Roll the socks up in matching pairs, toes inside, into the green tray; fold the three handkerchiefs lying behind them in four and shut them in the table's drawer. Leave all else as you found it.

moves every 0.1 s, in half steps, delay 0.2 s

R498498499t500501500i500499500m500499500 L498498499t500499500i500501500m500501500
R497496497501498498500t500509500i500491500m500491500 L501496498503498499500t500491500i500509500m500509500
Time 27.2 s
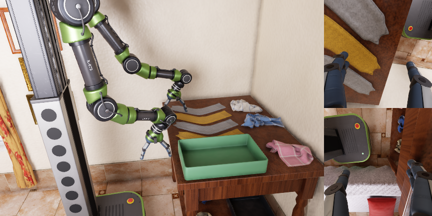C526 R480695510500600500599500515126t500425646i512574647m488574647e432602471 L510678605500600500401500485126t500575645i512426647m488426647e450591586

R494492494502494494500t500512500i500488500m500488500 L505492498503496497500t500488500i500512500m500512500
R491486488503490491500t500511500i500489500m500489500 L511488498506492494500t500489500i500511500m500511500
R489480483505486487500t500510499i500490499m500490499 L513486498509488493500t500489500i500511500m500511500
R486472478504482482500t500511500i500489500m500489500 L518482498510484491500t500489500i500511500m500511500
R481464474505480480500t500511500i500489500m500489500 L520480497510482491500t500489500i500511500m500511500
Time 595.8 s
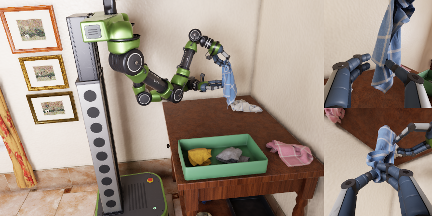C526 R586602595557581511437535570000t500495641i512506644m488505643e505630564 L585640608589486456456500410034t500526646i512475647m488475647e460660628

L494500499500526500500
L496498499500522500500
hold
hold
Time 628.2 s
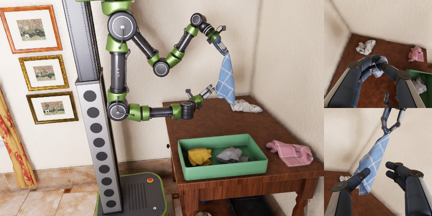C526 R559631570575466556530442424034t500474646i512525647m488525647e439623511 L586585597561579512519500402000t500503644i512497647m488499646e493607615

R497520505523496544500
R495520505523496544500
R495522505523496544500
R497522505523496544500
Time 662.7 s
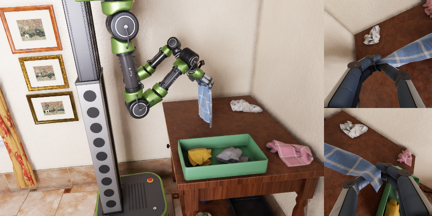C526 R557622561569572511550464421000t500497641i512504644m488506644e461625516 L549622616569572510477535409000t500503644i512498646m488499646e444625623

hold
hold
hold
hold
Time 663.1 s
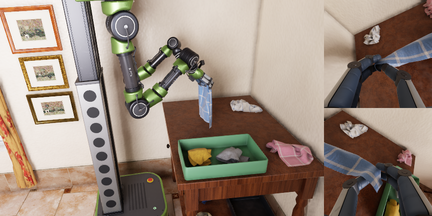C526 R557622561569572511550464421000t500497641i512504644m488506644e461625516 L549622617569572510477535409000t500503644i512498646m488499646e444625623

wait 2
R502502500 L502502502502500500500
R508506500 L509508502
R516514501 L517514505
R524518499 L524518507
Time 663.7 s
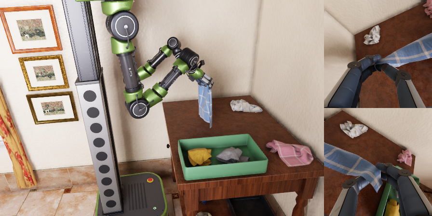C526 R557622561569572511550464421000t500497641i512504644m488506644e461625516 L549622617569572510477536409000t500503644i512498646m488499646e444625623

R531524500500502500500 L530522508
R537526501 L535526509
R541530502 L538530508
R542534504 L541534510
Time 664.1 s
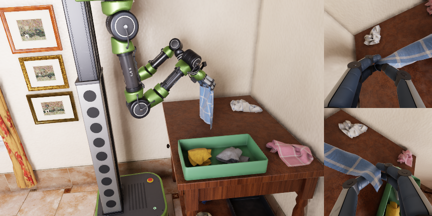C526 R561625561569572511550464421000t500497641i512504644m488506644e463625516 L552625618569572511477536410000t500503644i512498646m488499646e445625623

R544536505 L543536510
R544538505 L545538509
R544538507 L544538507
R544538505 L544538507
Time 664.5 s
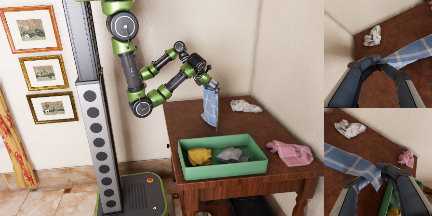C526 R567630561569572510549464421000t500497641i512504644m488506644e466624517 L559630619569572511477536410000t500503644i512498646m488499646e449624623

R544538505 L544538507
R544538505 L542538508
R542538506 L542538508
R542538508 L542538506
